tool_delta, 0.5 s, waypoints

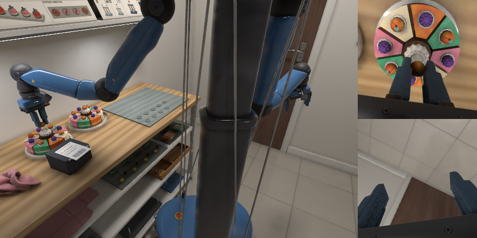R 632 508 1008, 28 93 23, -96 29 -1, 94. L -597 476 777, 0 100 0, -51 0 -86, 21. Base. Camera 603, 0 51 86, 100 0 0

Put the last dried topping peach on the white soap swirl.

R500500500 L500500510500500500495 B500500500
